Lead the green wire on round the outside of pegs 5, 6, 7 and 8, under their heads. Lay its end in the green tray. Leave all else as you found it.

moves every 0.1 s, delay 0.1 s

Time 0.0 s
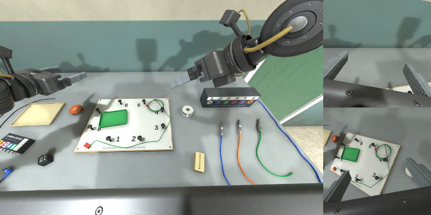C550 R522554314445573541577524559110e619506299 L415562341523529593597505475110e347531239

hold
B497500505
B489500518
L499499498 B478499535
R498498496 Le502490497 B467499550
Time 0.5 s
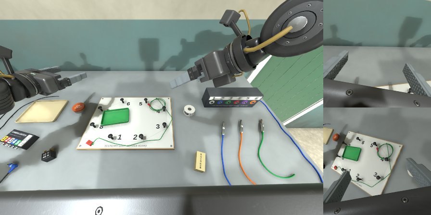C551 R522554314445573540577525559110e619506297 L415563341523530593597505475110e347530237

L498498495e504485497 B460498561
L499498496e504487498 B456497567
Le502493498 B456497568
B458498562
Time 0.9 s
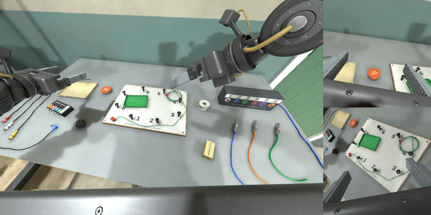C550 R522554314445573541577524559110e619506299 L415562341523529593597505475110e349526238

B465498553
Le499503501 B473499542
Le499506502 B484499525
L501502504e498509503
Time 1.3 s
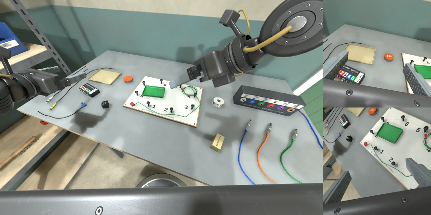C550 R522554315446573541577524559110e619506300 L415562341523529593597505475110e349527239

R502502504 L503502505e496515504
R502501503
hold
hold
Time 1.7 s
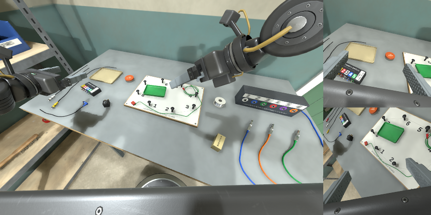C550 R522554314445573541577524559110e619506298 L415563341523529593597505475110e347531238

hold
hold
L500500501
hold
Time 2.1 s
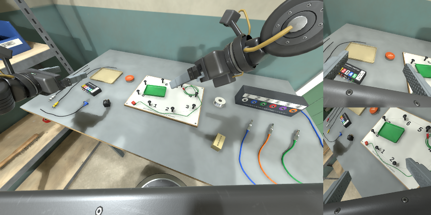C550 R522554314445573541577524559110e619506298 L415562341523529593597505475110e347530239

hold
R506507511501502499488
R512516524502504497471
R517524535502506496500e504514506
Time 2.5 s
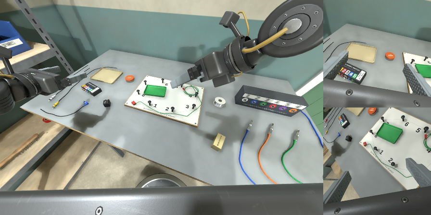C550 R524557319448574543579522558105e620509300 L415562341523529593597505475110e347531239

R519527540503507495460e505511504
R520529542503508495473e503515507
R519530543503508495469
R517531544504508495500e497518512
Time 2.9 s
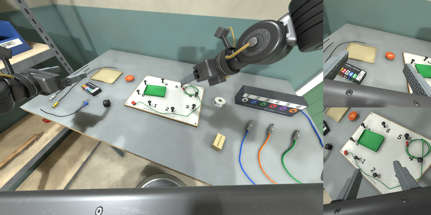C550 R531568336458575550585515550050e621516304 L415562341523529593597505475110e347531239

R515533544504508495487e494513511
R512533542504508495500e491516514
R509534541504508495500e488520517
R505533538504507495500
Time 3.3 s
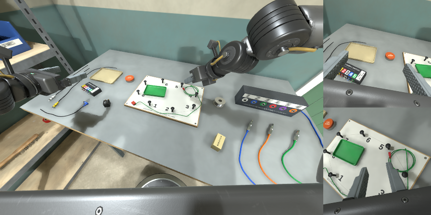C550 R536582353469575558591506541037e618523309 L415562341523529593597505475110e347531239

R502531534503506496500
R499524525503505497500
R498518517502504498500
R498509509
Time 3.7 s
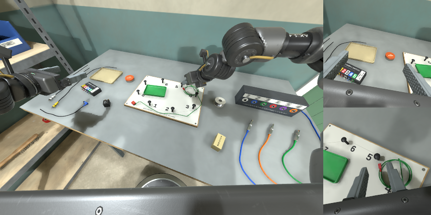C550 R537592364477575562594501535037e612529315 L415562341523529593597505475110e347530239

R499503503501501500500
hold
hold
hold
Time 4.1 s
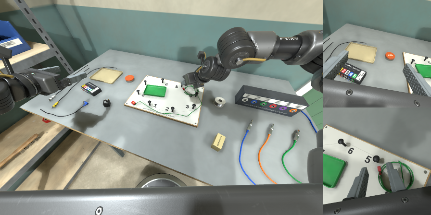C550 R536593365477574563594500534037e611530315 L415562341523529593597505475110e347530239

R499510503498499499492
R497520506496499498500
R497525508496499498500
R497522508498499499493
R498518506
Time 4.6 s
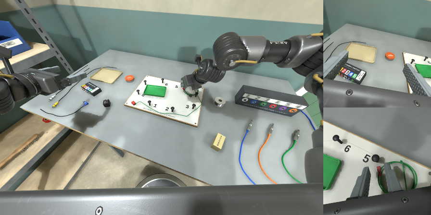C550 R535601367478577559594499535022e609536317 L415562341523529593597505475110e347530239

R499513504
R500507502
R500503501
hold
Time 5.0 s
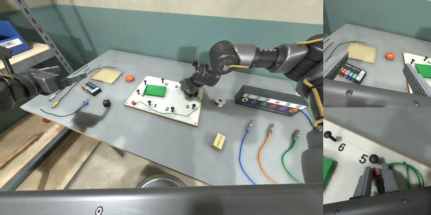C550 R535605369478577559594500535022e609539318 L415562341523529593597505475110e347530239

R500500500499500500492
hold
R500500500500500500500
R500500500500500500495
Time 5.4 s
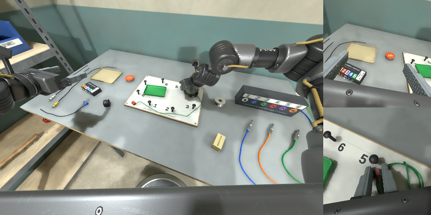C550 R535605369478578559594500535014e609538318 L415562341523529593597505475110e347530239

hold
R500500500500500500497
hold
hold
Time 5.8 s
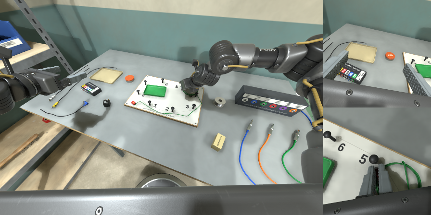C550 R535605369478578559594500535008e609538318 L415562341523529593597505475110e347530239

R500499499
R501493495500500500497
R502486492
R505480493e505483494
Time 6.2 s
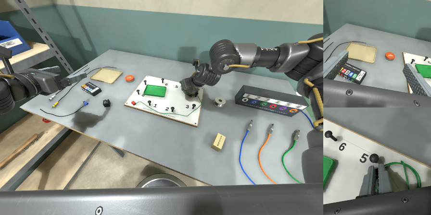C550 R535603367478578559594500535008e610536318 L415562341523529593597505475110e347530239

R508478496e508482492
R509481499
R508486501
R505492501
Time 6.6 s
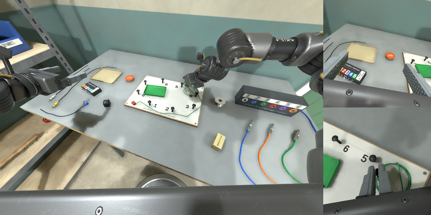C550 R538595366478578559594500535008e612531315 L415562341523529593597505475110e347531239

R502497501
hold
hold
hold
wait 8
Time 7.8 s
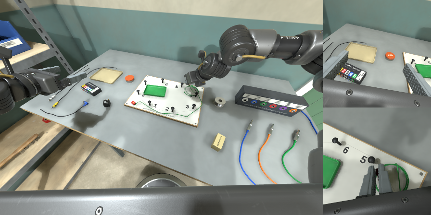C550 R539595366478578559594500535008e613531315 L415562341523529593597505475110e347530239

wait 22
R505501511500501500500
R509503522501502501500
R507508534502502501500
R500512539
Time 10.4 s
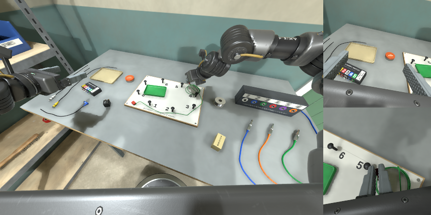C550 R541596374479577560594500533008e613534315 L415562341523529593597505475110e347531239

R486514537502501501500
R472514531503500501500
R459512526503498501500
R452508523502496500500e457506517
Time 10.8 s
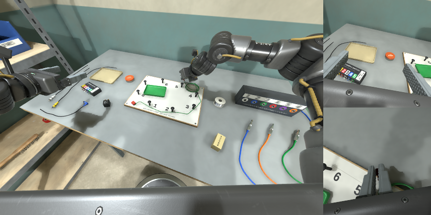C550 R532602388478575562594500534008e603540321 L415562341523529593597505475110e347530239

R448504520502495501500e455502515
R446502518503495501500
R446501513502496501500
R444500510501495500500
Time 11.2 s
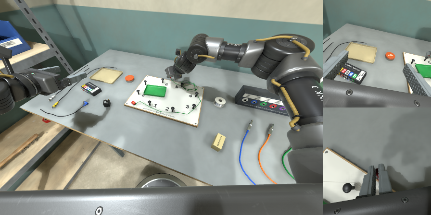C550 R510603395473574562592500540008e584541327 L415562341523529593597505475110e347530239

R444499504501494500500
R444499498501493500500
R445499493501493501500
R447499489501493501500
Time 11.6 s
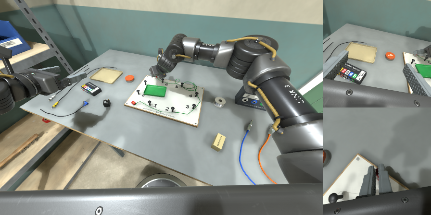C550 R488603395468573560588500548008e566542328 L415562341523529593597505475110e347530239

R449500483500493500500
R453500477500493500500
R461500467501493501500
R470500459501495501500
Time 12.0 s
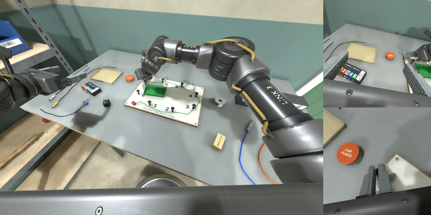C550 R469603386462573557583500556008e554543327 L415562341523529593597505475110e348530239

R477500455501497501500
R481500455501499501500e488495498
R484500455501502501500
R487499455501505501500
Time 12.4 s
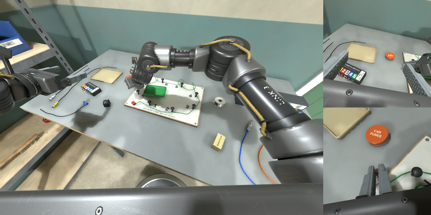C550 R461604368460571557582500557008e549542326 L415562341523529593597505475110e347531239

R496498458502508501500
R507498462502511501500
R519497466502514501500e478479490
R527496473502517501500e475465485
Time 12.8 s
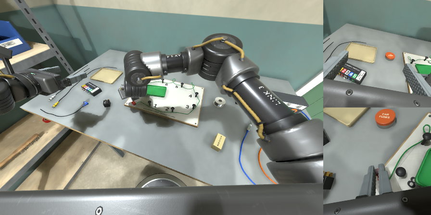C550 R462603351467569564589501545008e541538323 L415562341523529593597505475110e347531239

R534495482502519500500e476459482
R537494491500520499500e481462482
R540494502498519499500e491464484
R541495510496518498500e502466488
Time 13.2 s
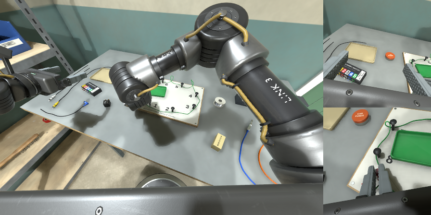C550 R476601347484568571598501521008e535522317 L415562341523529593597505475110e348531239

R539495518493515498500e512469491
R534495522490513499500e517475495
R528497526490513499500e518486500
R523500527490512500500e515499505
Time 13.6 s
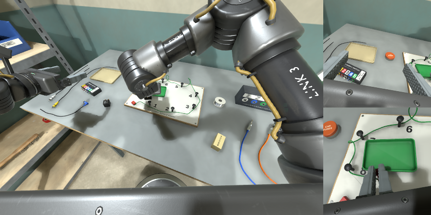C550 R490599356499576565600500501008e541513315 L415562341523529593597505475110e347531239

R516503523491510500500
R512502517493508500500
R507501509
R503500503
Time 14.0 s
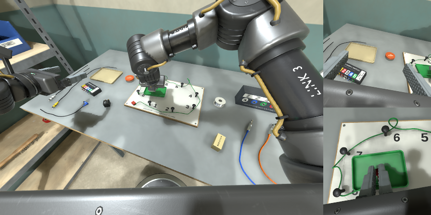C550 R495600363506582557600500490008e544514316 L415562341523529593597505475110e347531239

hold
hold
R501500510499501500500
R502500520498501500500
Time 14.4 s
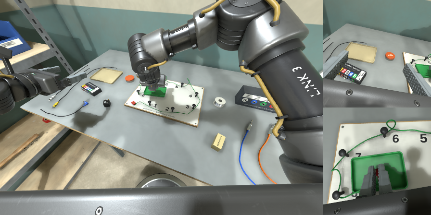C550 R495600364506582557599500490008e544515317 L415562341523529593597505475110e347531239

R504502523496503501500
R505504518495504501500
R506507506495504501500
R506510494496504500500
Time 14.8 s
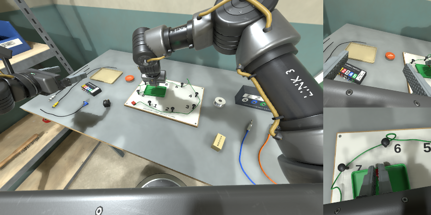C550 R497602371508586551599500485008e544518318 L415562341523529593597505475110e347531239

R505510489497504500500
R504509490498504500500
R503505494499503500500
hold
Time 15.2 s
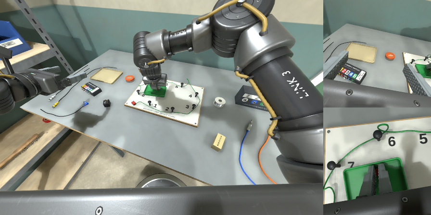C550 R499605367510587548598500480008e544520319 L415562341523529593597505475110e347531239

hold
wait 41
R501500500500500500511
hold
hold
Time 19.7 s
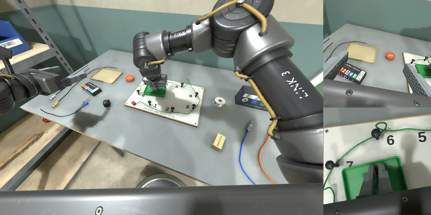C550 R499605367510587548598500480012e544520319 L415562341523529593597505475110e347531239

hold
R499499499500500500503
R499491498500499500500
R499479497500497500527
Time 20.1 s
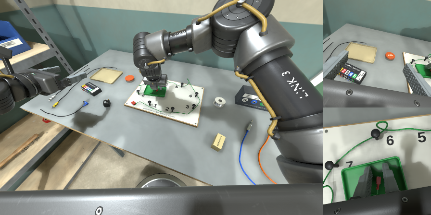C550 R498605367510587547598500480022e544519319 L415562341523529593597505475110e347531239

R502466494501494501500e510467488
R505459489502489501535e519457483
R511461484504485500500
R516467481506483501525
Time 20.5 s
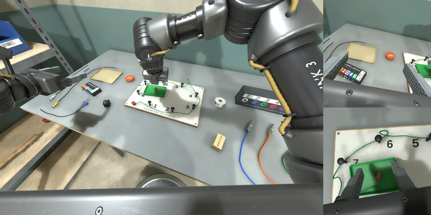C550 R500591364504586550600500491070e552505313 L415562341523529593597505475110e347531239

R520473481507482501500
R522478482508481501518
R522482481508481501500
R521485481508481501509
